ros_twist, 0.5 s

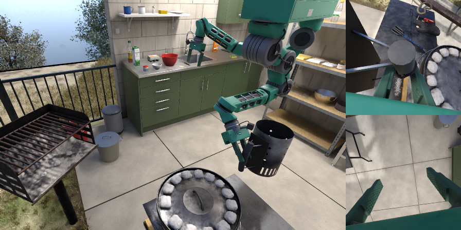R 542 24 555, 5 17 -98, 99 -12 3, 104. L -142 428 376, -70 19 -68, 24 97 3, 31. Base. Camera -355 1062 953, 62 -59 -53, -67 -74 3

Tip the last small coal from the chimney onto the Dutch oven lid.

right_twist: {linear: {x: 0.000, y: 0.000, z: 0.000}, angular: {x: 0.00, y: 0.00, z: 0.00}}
right_gripper: {position: 0.104}
left_twist: {linear: {x: -0.028, y: 0.082, z: 0.185}, angular: {x: 0.31, y: -0.01, z: 0.16}}
left_gripper: {position: 0.000}
cmd_vel: {linear: {x: 0.000, y: 0.000}, angular: {z: 0.000}}
